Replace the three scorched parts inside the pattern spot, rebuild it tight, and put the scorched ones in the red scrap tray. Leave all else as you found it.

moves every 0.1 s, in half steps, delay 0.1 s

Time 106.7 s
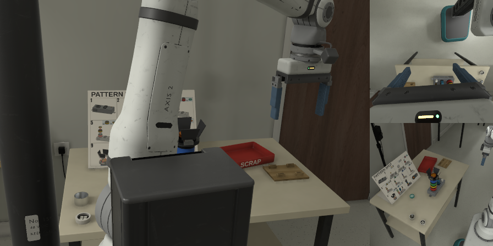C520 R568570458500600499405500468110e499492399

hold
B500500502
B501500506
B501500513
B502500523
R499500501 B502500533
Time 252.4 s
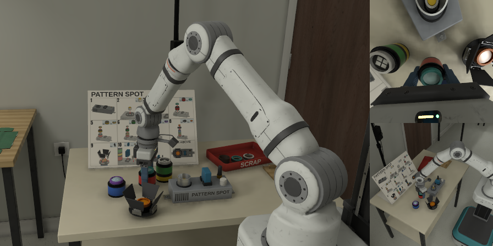C520 R478654536500600500503500400058e520527484

R566434483501382499500
R570446481499382499500
R573456481499382499500
R573468481501382499500
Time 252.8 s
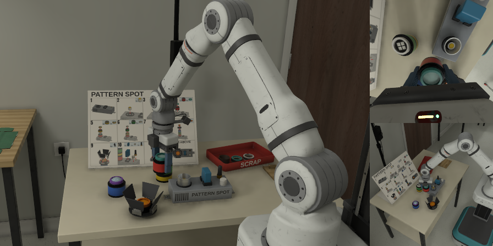C520 R492642532500600500576500435058e531516478

R569480483501384499500
R556500484501388499500
R542518490499396499500
R524530495499432499500
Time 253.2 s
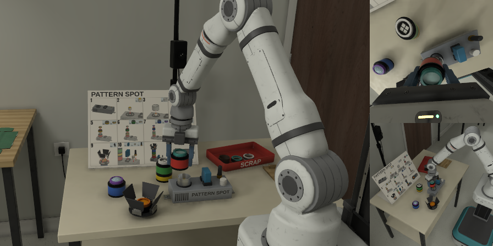C520 R505639529500600500600500509058e537511476

R507532498500468500500
R500522500
hold
R500500500
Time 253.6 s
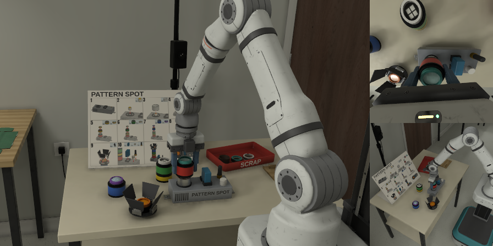C520 R506645529500600500595500532058e536513478

hold
R499502499
R500512500
R500526500
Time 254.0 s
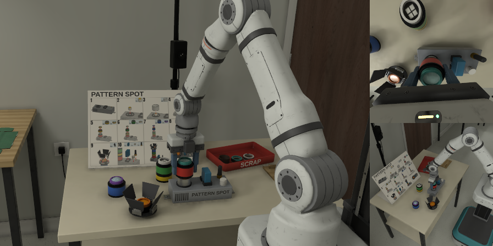C520 R506646529500600500595500532058e536514479

R500532500
R500532500
R500524500
R500516500
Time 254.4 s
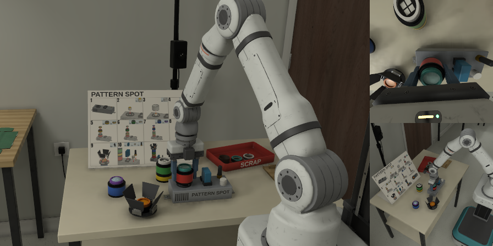C520 R506652529500600500595500531058e534517482

R500508500
hold
hold
R500500500500544500500
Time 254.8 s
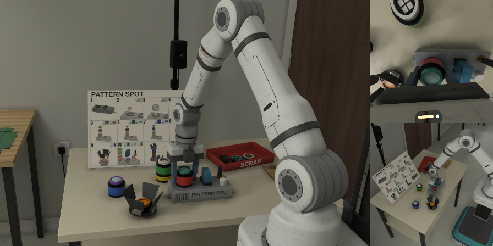C520 R506653529500600500595500531058e533518483

R500500500500586500500
R500498500500608500500
R500498500500610500500
R500498500500610500500
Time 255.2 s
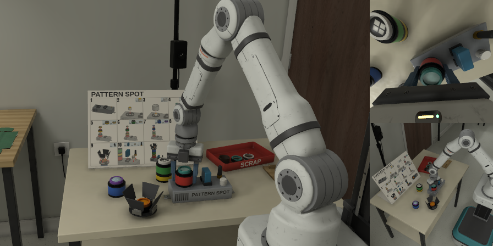C520 R506653529500600500594500465058e533518483

R500498500500610500500
R500498500500610500500
R500498500500610500500
R500498500500610500500
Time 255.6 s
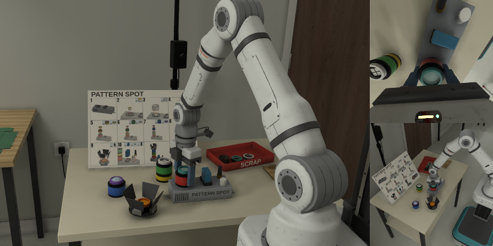C520 R506653529500600500542500409058e533518483

R500498500500612500500
R500498500500612500500
R499498501500610500500
R499498501501610501500
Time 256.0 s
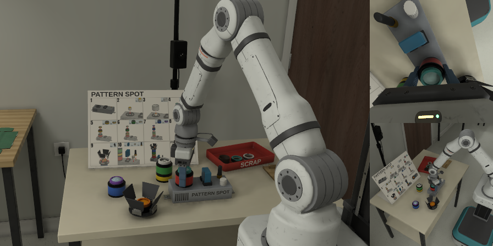C520 R506653529501600500466500406058e533518483

R499498501501610501500
R499498501501610501500
R499498501501610501500
R499498501501610501500
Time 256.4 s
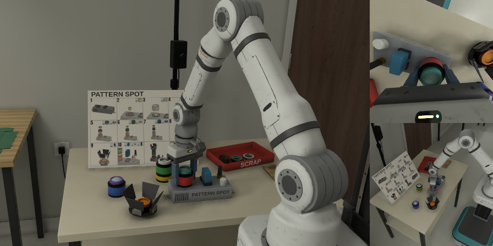C520 R506653529501600500410500457058e533518483

R499498501501610501500
R499498501501612501500
R500498500501612501500
R500498500501610501500
